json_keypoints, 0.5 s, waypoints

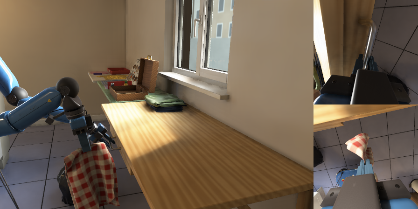R 534 -351 890, 21 -1 -98, -2 -100 1, 4. L 688 53 719, 71 0 -71, -71 0 -71, 19. Base. Camera 486 -1208 1264, 33 91 -25, 94 -34 2
{"right": {"points": [508.4, -349.5, 1007.2, 534.3, -338.9, 889.9, 534.0, -362.9, 890.1]}, "left": {"points": [602.7, 53.5, 803.8, 673.9, 53.1, 705.4, 701.4, 53.0, 732.9]}, "base": [0.0, 0.0, 0.000]}

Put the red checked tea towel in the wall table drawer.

{"right": {"points": [508.3, -349.4, 1007.4, 534.3, -337.6, 890.1, 533.9, -364.0, 890.3]}, "left": {"points": [596.9, 53.4, 804.1, 674.8, 53.0, 712.3, 688.9, 52.9, 726.5]}, "base": [-0.1, 0.0, 0.000]}
